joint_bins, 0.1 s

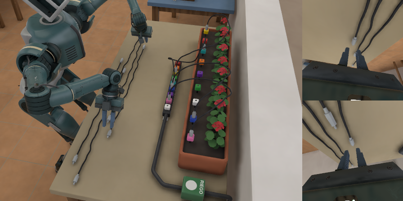R joints 117 58 -119 120 -95 102 -31, 388 -343 60, -1 -47 -88, 100 -3 0, 22. L joints 122 52 -124 120 -90 98 -29, 390 318 61, -1 47 -88, -100 -1 0, 22. Torso joints 252. Base. Camera 735 -1097 1000, -15 70 -70, 98 21 0

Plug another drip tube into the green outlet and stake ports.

127 128 128 129 127 127 129 52 127 128 128 128 127 127 129 52 128 128 128 128
